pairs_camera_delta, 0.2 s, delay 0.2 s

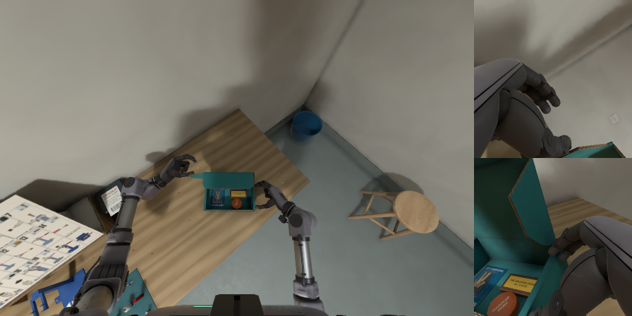R 92 174 763, -75 22 62, -4 -95 30, 76, tips 14 1 124, 25 91 125, 5 93 125, -11 40 66, -27 38 59. L -193 36 718, 100 1 -10, -4 93 -36, 40, tips 15 -20 124, 23 -74 125, 5 -74 125, -11 -40 66, -27 -38 59. Base. Head 0 69. Camera 852, 0 -36 -93

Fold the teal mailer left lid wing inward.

R: position x=+0 y=+4 z=+5 rotation rx=-1.0 ry=+0.5 rz=-0.1 grip=+1 thumb thumb_x=+0 thumb_y=+0 thumb_z=+0 index index_x=+0 index_y=+2 index_z=+0 middle middle_x=+0 middle_y=+0 middle_z=+0 ring ring_x=+0 ring_y=+0 ring_z=+0 little little_x=+0 little_y=+0 little_z=-1 | L: position x=+8 y=+45 z=-5 rotation rx=-0.1 ry=+0.0 rz=+0.0 grip=+8 thumb thumb_x=-1 thumb_y=+6 thumb_z=+0 index index_x=+0 index_y=-4 index_z=+0 middle middle_x=+0 middle_y=-4 middle_z=+0 ring ring_x=+0 ring_y=+0 ring_z=+1 little little_x=+0 little_y=+0 little_z=+0 | base forward=+0 left=+0 turn_left=+0.0 | head pan=-0.1 tilt=+0.0
